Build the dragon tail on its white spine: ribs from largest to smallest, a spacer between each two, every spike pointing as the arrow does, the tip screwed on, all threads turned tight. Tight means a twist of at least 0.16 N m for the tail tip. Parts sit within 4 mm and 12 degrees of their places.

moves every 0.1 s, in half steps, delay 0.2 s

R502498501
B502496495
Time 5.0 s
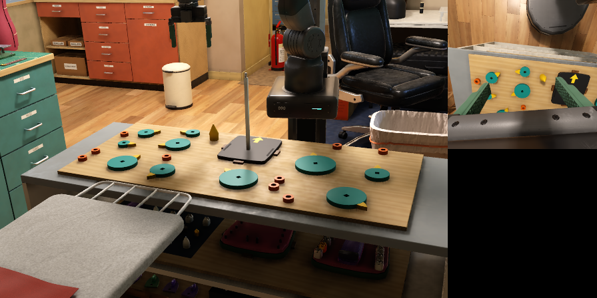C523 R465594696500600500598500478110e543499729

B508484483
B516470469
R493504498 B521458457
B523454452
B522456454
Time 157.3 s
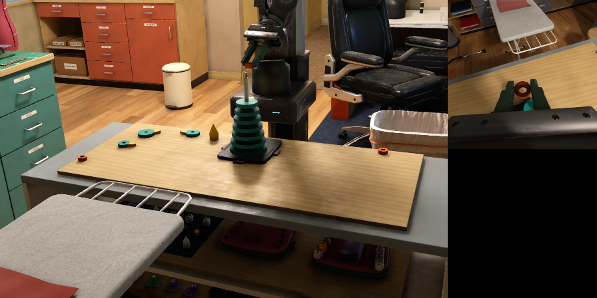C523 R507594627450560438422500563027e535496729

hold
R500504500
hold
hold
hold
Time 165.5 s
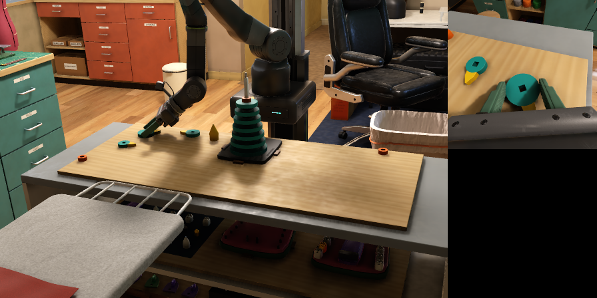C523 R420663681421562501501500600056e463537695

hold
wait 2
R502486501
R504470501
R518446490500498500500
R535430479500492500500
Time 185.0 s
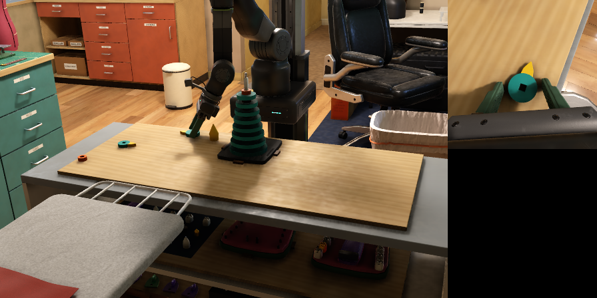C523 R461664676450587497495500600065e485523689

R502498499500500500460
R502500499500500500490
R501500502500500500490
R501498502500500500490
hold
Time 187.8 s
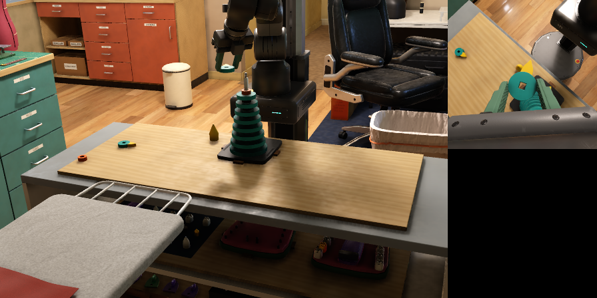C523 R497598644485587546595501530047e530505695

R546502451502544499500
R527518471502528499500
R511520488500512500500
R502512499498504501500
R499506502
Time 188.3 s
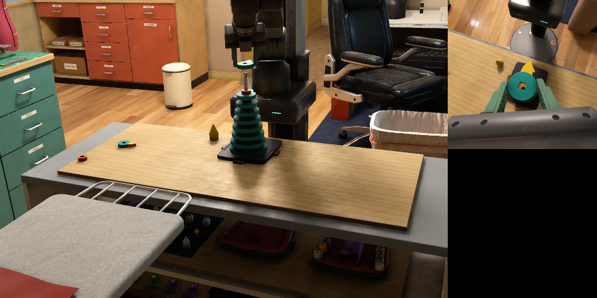C523 R507597632501587550600500499047e530511686

hold
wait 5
R499498504
hold
R499498502
hold
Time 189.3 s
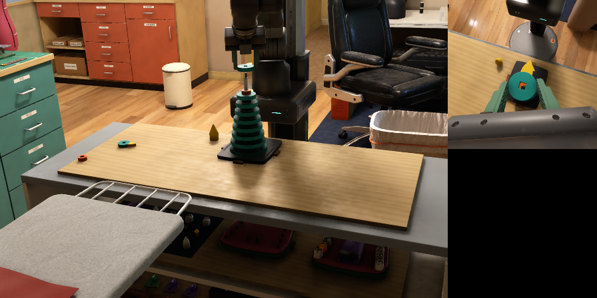C523 R507598633501587550600500498047e530511686

hold
R499498498500502500500
R501498496
hold
hold
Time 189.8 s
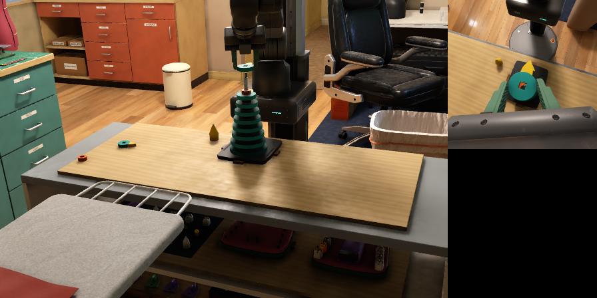C523 R507598632501587550600500497047e530511685

hold
R499506502
R499514502
R499520502
R501522502
R501524502
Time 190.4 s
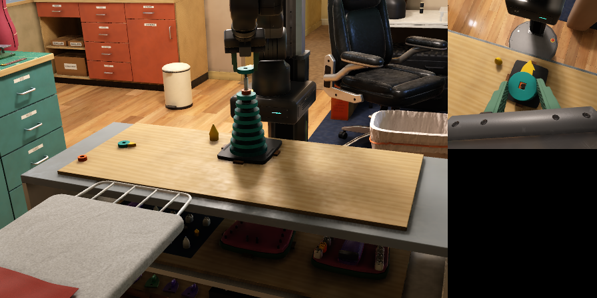C523 R507600632501587550600500497047e530512684

R501526502
R499534502
R499540502
R501534502
R501522502500500500517
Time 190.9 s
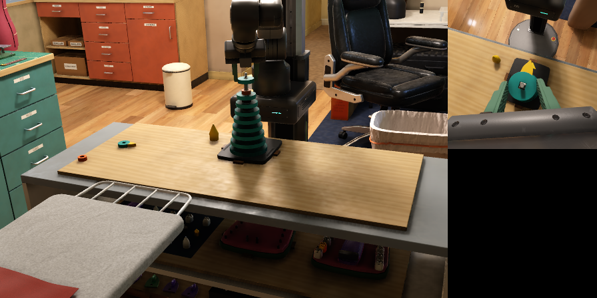C523 R507609632501587550600500497047e529514680

R501510502
R499504504
hold
hold
hold
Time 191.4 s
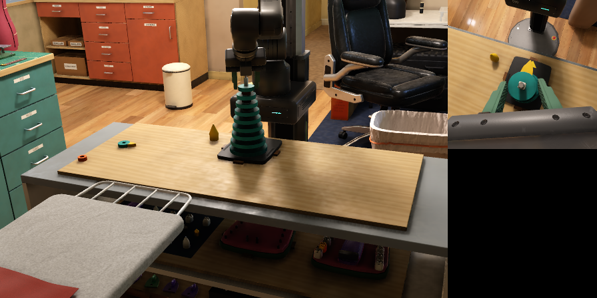C523 R507613632501587550600500497064e529515679

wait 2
R500488492
R498478480
R485470463500496500500
R467468452502490501480
R435484451503482503500
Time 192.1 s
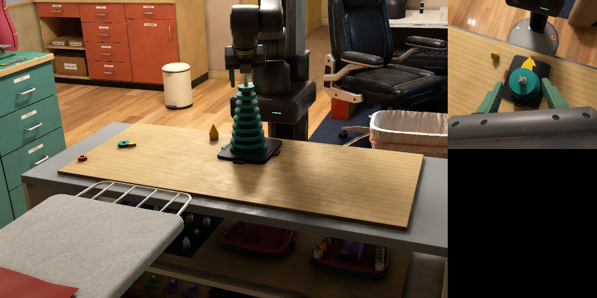C523 R506609627501587550600500499064e529516677

R405504462506476505500
R385524480508472506500
R379536495508470506500
R378544505509470508500
R377546514509470508500
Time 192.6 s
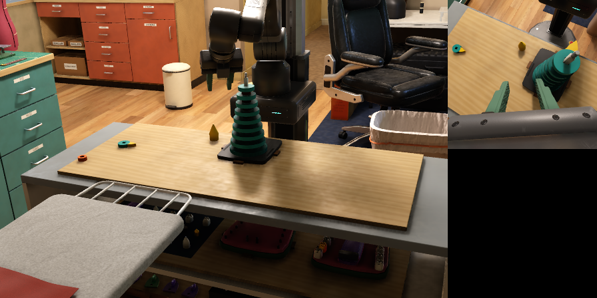C523 R481611619487583554598503520044e520526666

R377548516509470508500
R379548515509468508500
R381550513509468508500
R380548511511470507500
R378548512511470507500
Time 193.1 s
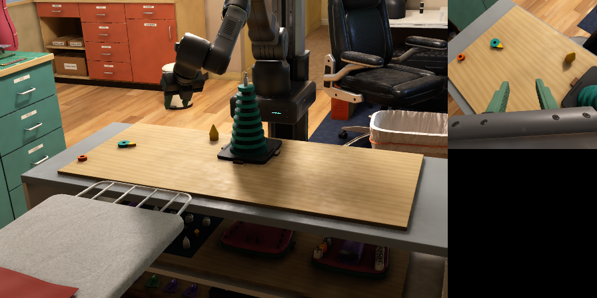C523 R449624622467577554589505546044e507535661

R378550512511470507500
R380550511511470507500
R382548510509470508500
R382548510509470508500
R382548510511468507500
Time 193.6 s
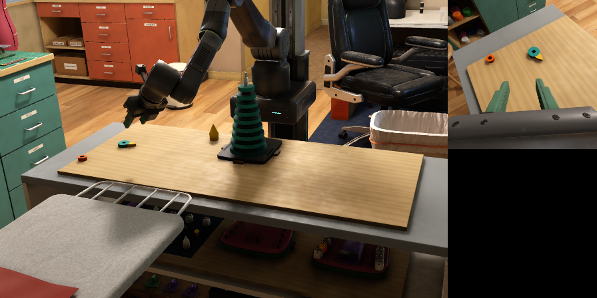C523 R417637625449569551573504568044e492548658

R384548512511470507500
R393548513508474506500
R414546513506480505500
R438540515503486503500
R464530511501492502500
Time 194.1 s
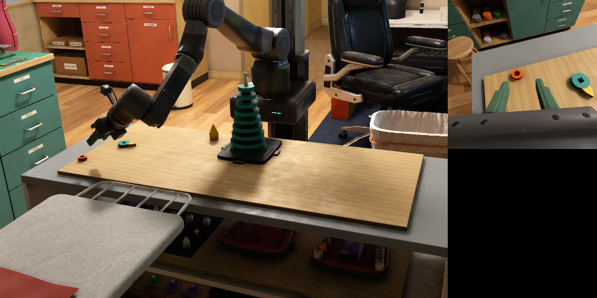C523 R388650629435563543555500583044e477562659

R482520510501496502500
R493508504
hold
R502498501
hold
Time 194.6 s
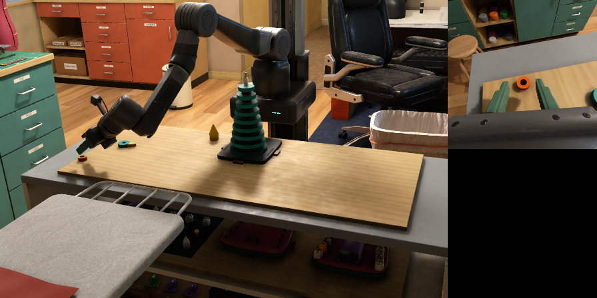C523 R382655631433562541552500585044e473566660

hold
hold
hold
R504496501
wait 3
R495508506
R488518510
R482528516
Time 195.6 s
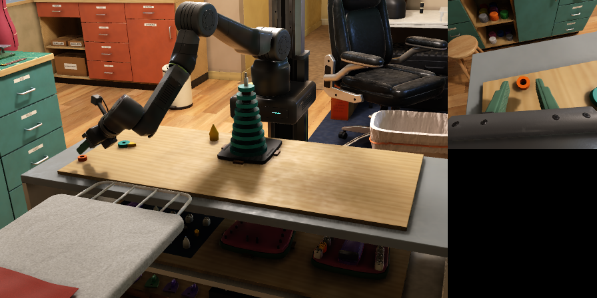C523 R382655630433562541552500585044e473566660

R478532517
R481526514
R488518510
R495506506
hold
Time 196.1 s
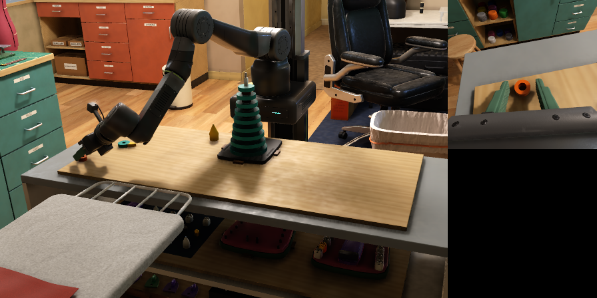C523 R377662634433562541552500585044e469572661

hold
R502498499500500500460
R502498499500500500460
R502498501500500500460
hold
R501498502500500500475
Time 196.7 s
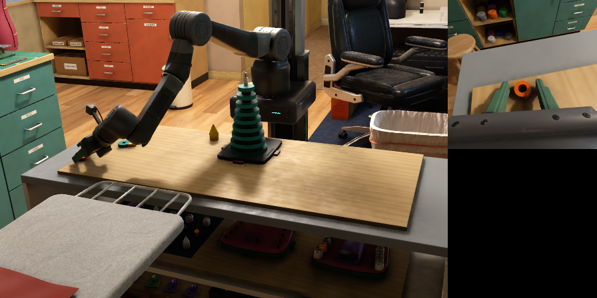C523 R377663634433562541552500585034e468572661

hold
hold
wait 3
R502486501
R506470500
R522446497500494500500
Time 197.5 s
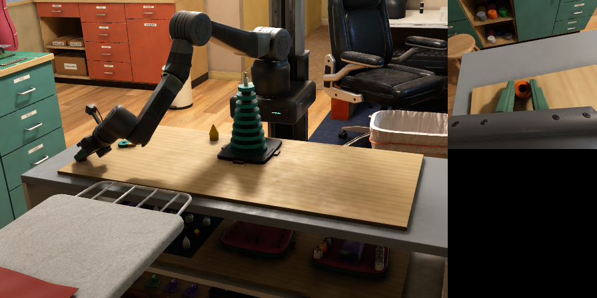C523 R376663634433562541552499585025e468572661

R543432497500488500500
R572426495500482500500
R593432497502476499500
R604434498501472498500
R604438500501472498500
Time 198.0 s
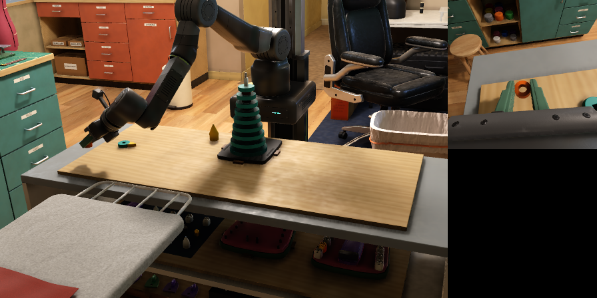C523 R387648633429562534543499590025e478550665

R604438500499472498500
R606438499499470498500
R606438499499468498500
R606440499499468498500
R606440497499468498500
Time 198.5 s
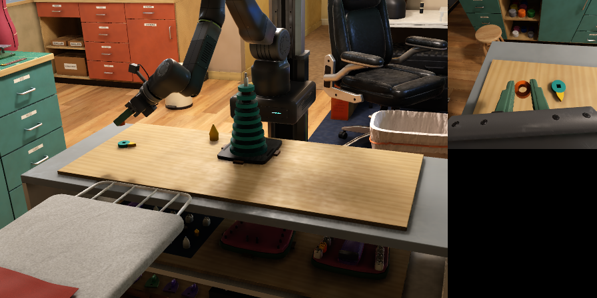C523 R415631632423562514517499599025e497526676

R608442497499470498500
R608444499500470500500
R610444498500468500500
R610442498500468500500
R610442498500468500500
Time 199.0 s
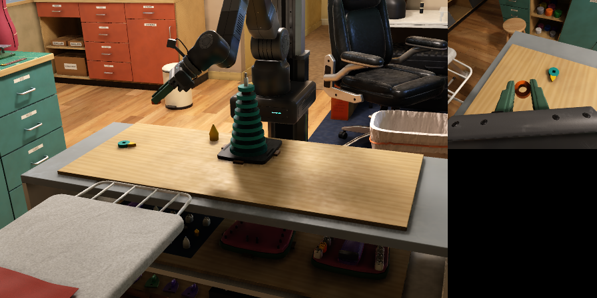C523 R444616631423563491487499599025e516509692

R610444498498468501500
R610446498496468501500
R613448500498466501500
R615454499498466501500
R615464499500466500500
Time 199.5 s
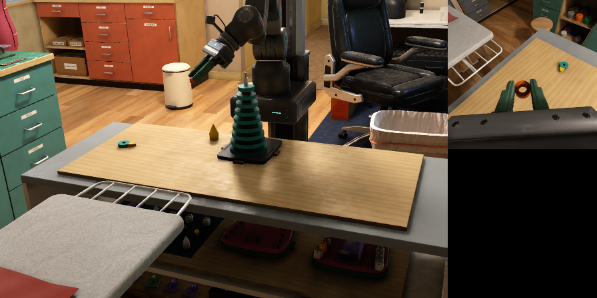C523 R474602630428562468459500591025e530499712

R611474500500468500500
R594486501502472499500
R573498501502478499500
R544510499502486499500
R521514500499492498500
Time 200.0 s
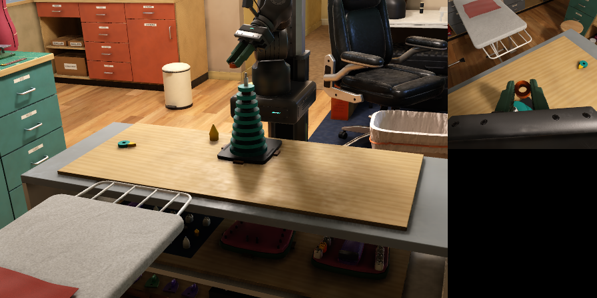C523 R502595630440562449435499576025e536497726

R508510500
R502504499
hold
hold
hold
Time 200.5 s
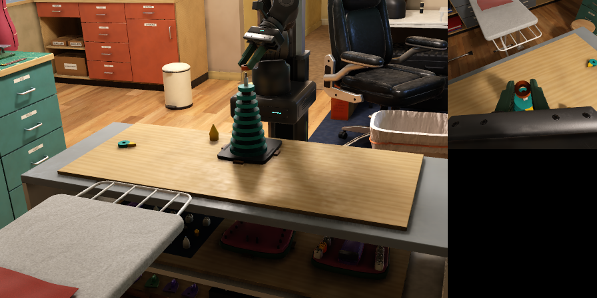C523 R506597630443562446431500573025e536497725

hold
R498500501
R496500501
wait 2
R500500500
hold
R500504500
R501510502
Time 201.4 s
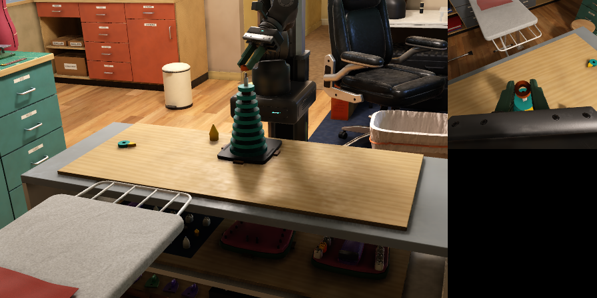C523 R506597630443562446431500573025e536497725

R501516502
R498520501
R498520501
R498520501
R500524500
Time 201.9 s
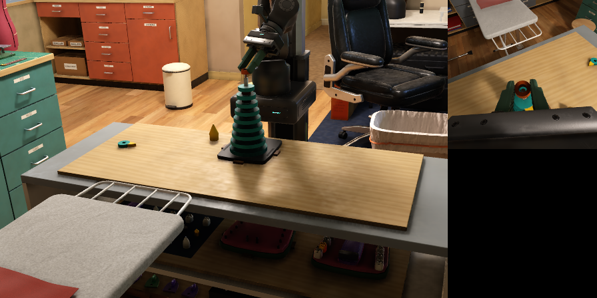C523 R506601630443562446431500573025e536497721

R500530500
R501528502
R501522502
R499514502500500500519
hold
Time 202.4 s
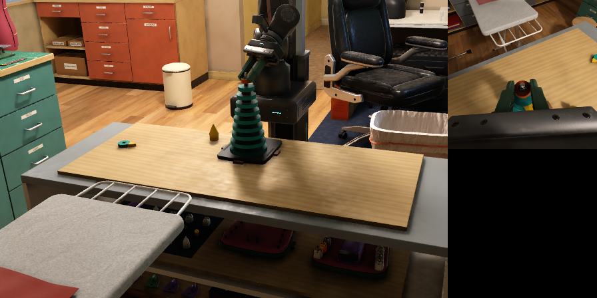C523 R506608630443562446431500573025e535499714

R500502500
hold
hold
hold
hold
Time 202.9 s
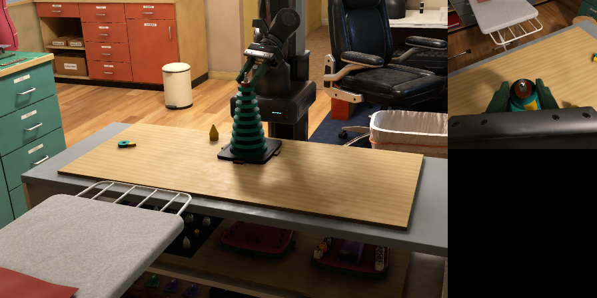C523 R506609630443562446431499573044e535499713

hold
R505490509500500500512
R512480517
R521468535500502500500
R522464552498506499500
R501474566495514497500
R471494571495522497500
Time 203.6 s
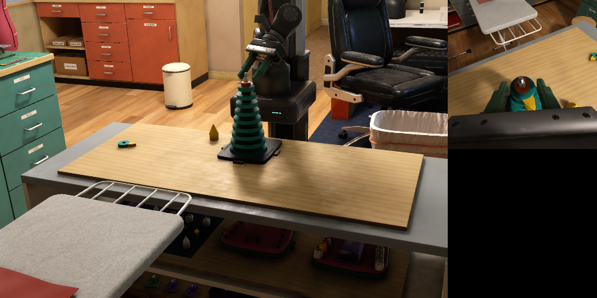C523 R509605635442562447432500573056e537497724

R437514561496530499500
R411528544498538501500
R393538526500542500500
R386544516502542499500
R383548508504540499500
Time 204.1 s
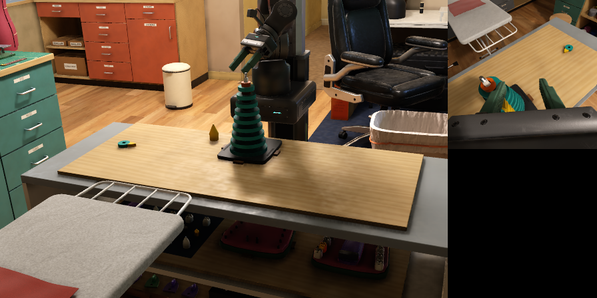C523 R496606650431561461453503588056e534497723

R385552505504540499500
R387554500502540501500
R391556499502540501500
R393560499502540499500
R394560501500540500500
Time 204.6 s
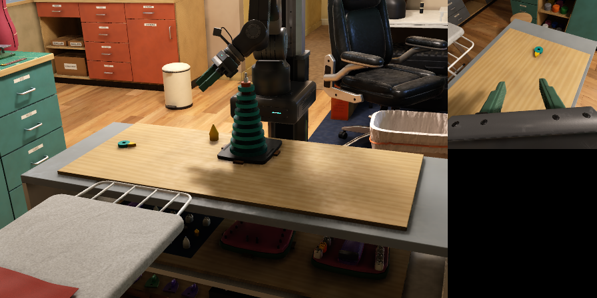C523 R466620653422562490488501599056e521505698

R394562501501538502500
R396562500502538501500
R396560500502538501500
R398558501501538502500
R402558502501536502500
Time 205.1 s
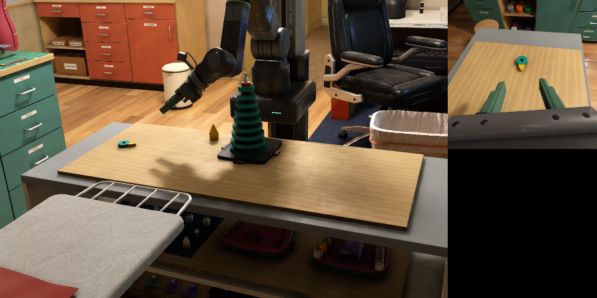C523 R437636653424562519524500597056e502522678

R411558504501530502500
R427552507498522501500
R445544510498514501500
R467530510
R483520507500502500500
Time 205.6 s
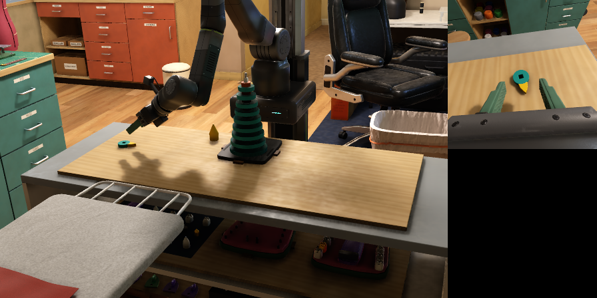C523 R414651655432562539549500587056e485539669

R493508504
hold
hold
hold
hold
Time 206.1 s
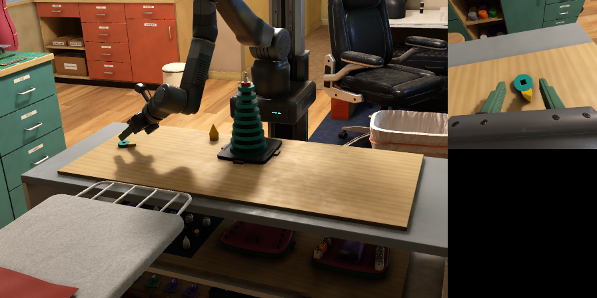C523 R410655656433562540551500586056e482542668

hold
R504498501
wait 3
R495508506
R486518510
R479528515
R477532515500502500500
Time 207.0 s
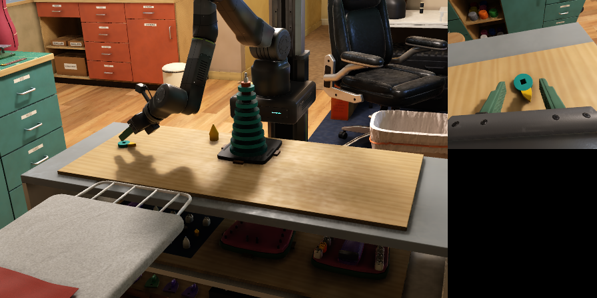C523 R410656657433562540551500586056e481543668

R481528514
R486518510
R495506506
hold
hold
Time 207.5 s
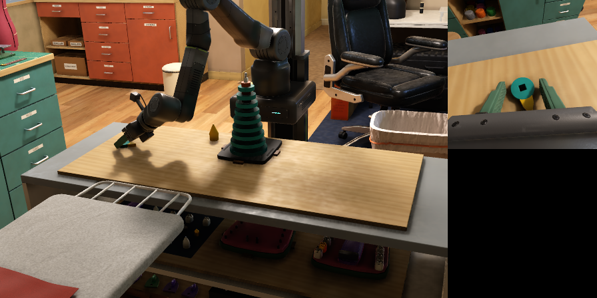C523 R405663660433562541552499585056e476548668

R502500501501500502460
R501500502501500502460
R501498502500500500460
hold
R502498501498500501460
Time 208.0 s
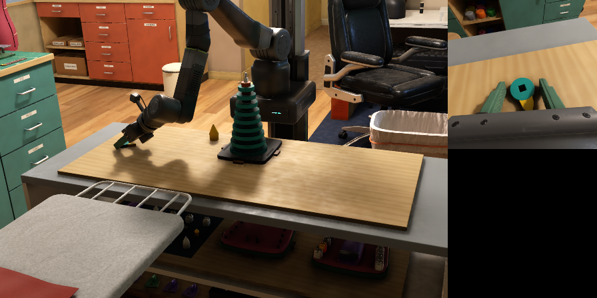C523 R405663660433561541552499586055e476549668

R502500499498500501490
R502500499500500500490
R502500499500500500490
hold
hold
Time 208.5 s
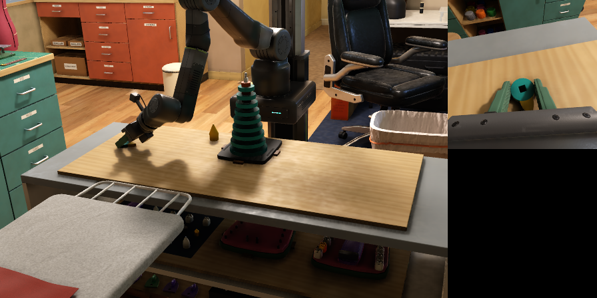C523 R405663660433561541552500586039e476549668

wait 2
R501486502
R504468501500498500500
R521444494500492500500
R542426485500484500500
R566418478502476499500
R584418473502468499500
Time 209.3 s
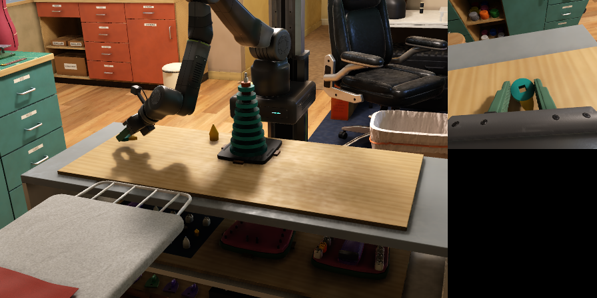C523 R409653658430562537546500589039e481539672

R593420470501464498500
R596422471499462498500
R598424471499460498500
R598424471499460498500
R600424470500460500500
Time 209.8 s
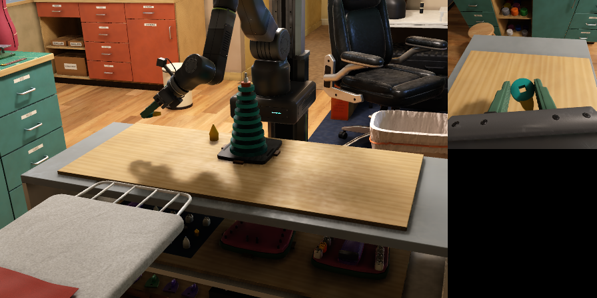C523 R433632650423562512515499599039e502518683

R602426469500460500500
R602428469500458500500
R602428471500456500500
R603426473498456501500
R603424475496456501500
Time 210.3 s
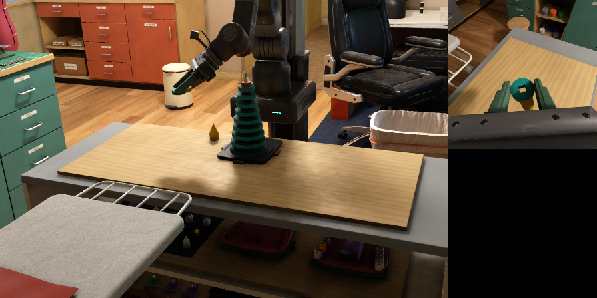C523 R459612641423562483477499597039e522503702

R605426475496454501500
R609434473498452501500
R615454472500454500500
R615472472499456498500
R599492476499462498500
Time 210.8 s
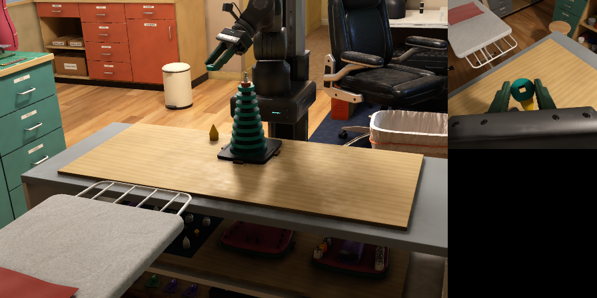C523 R488595634437560452439500580039e533497726

R579508485501470498500
R549516489502482499500
R524518495502492499500
R508512498
R502504499499498498500
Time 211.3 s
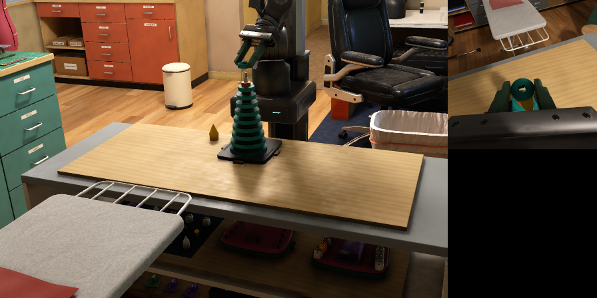C523 R506597630449561440423499564039e535496729

hold
hold
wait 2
R498500499
R496500499
hold
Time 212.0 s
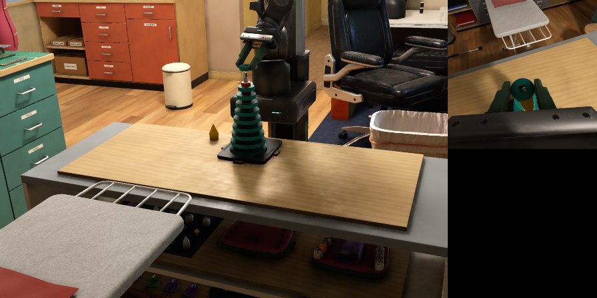C523 R506597630450562439423500563039e534496729

hold
hold
R500506500
R500514500
R500520500
R500524500
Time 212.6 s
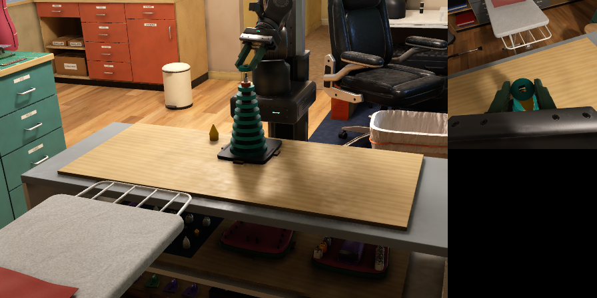C523 R506599630450562439423500563039e534496727

R501524502
R501524502
R500520500
R498516501500500500517
R498510501
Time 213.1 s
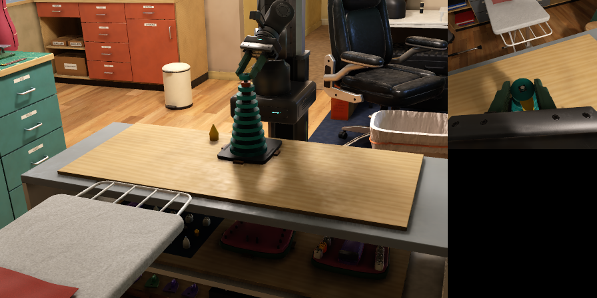C523 R506605630450562439423500563039e533497721

R498506501
hold
hold
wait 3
R507490508
R513480517
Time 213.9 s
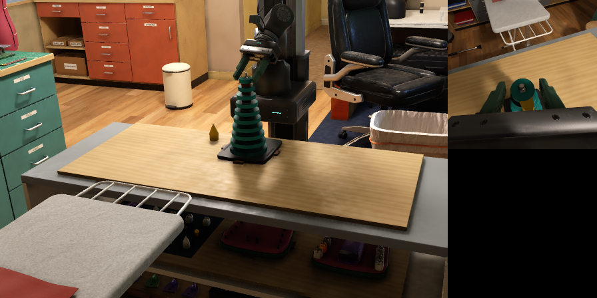C523 R506606630450562439423500563056e533498719

R520470538501500498500
R524468560507500494500
R517486578513500488500
R505514586519500480500
R486546579526504475500
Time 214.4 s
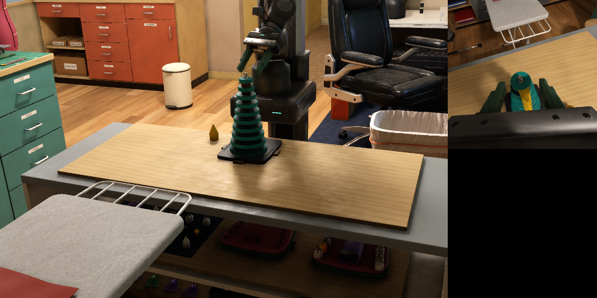C523 R511600639452565441423501563056e535496737

R470572567534508473500
R450590548538512472500
R438598535538514474500
R431600527538516472500
R430598523536516473500
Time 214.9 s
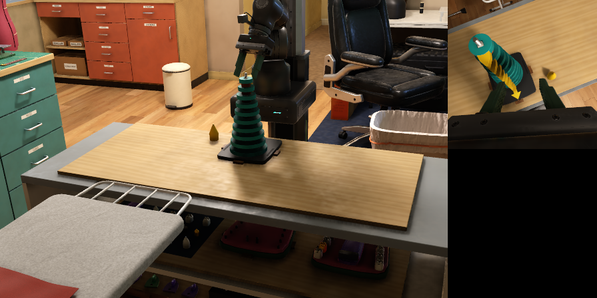C523 R503617657468588464427502568056e534496732

R432592523533512471500
R438584523531510470500
R451572519525508474500
R464558513516504478500
R480540508509502487500
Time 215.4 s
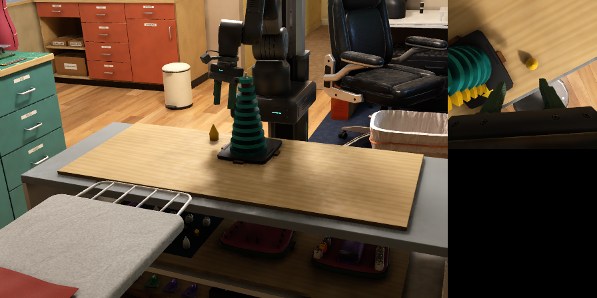C523 R486641663492599494435499576056e520504701

R491524505505502494500
R499512502
hold
hold
hold
